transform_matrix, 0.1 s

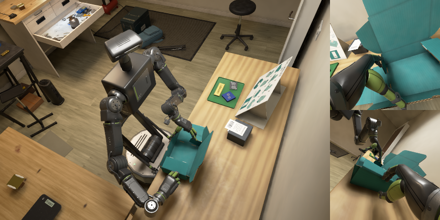R 465 -348 926, 5 60 -80, 12 79 60, 37, tips 15 21 124, 24 72 125, 6 73 125, -10 41 66, -21 39 59. L 411 -93 933, 9 -30 -95, -97 -25 -1, 96, tips 35 33 112, 23 -118 119, 3 -95 125, -10 -38 58, -22 -38 54. Base. Camera 751 -705 2138, -36 49 -79, 87 47 -11
right matrix: -0.991 0.123 0.052 0.465 0.130 0.790 0.600 -0.348 0.033 0.601 -0.798 0.926; gripper: 0.037; thumb: 0.015 0.021 0.124; index: 0.024 0.072 0.125; middle: 0.006 0.073 0.125; ring: -0.010 0.041 0.066; little: -0.021 0.039 0.059
left matrix: 0.229 -0.969 0.089 0.411 -0.922 -0.245 -0.301 -0.093 0.313 -0.013 -0.950 0.933; gripper: 0.096; thumb: 0.035 0.033 0.112; index: 0.023 -0.118 0.119; middle: 0.003 -0.095 0.125; ring: -0.010 -0.038 0.058; little: -0.022 -0.038 0.054
base: 0.000 0.000 0.000

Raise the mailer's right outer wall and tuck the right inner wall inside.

right matrix: -0.991 0.122 0.051 0.464 0.129 0.793 0.596 -0.348 0.032 0.597 -0.802 0.924; gripper: 0.036; index: 0.024 0.071 0.125; little: -0.022 0.040 0.059
left matrix: 0.240 -0.967 0.083 0.411 -0.919 -0.254 -0.303 -0.092 0.314 -0.004 -0.949 0.930; index: 0.014 -0.120 0.117; middle: 0.005 -0.091 0.125
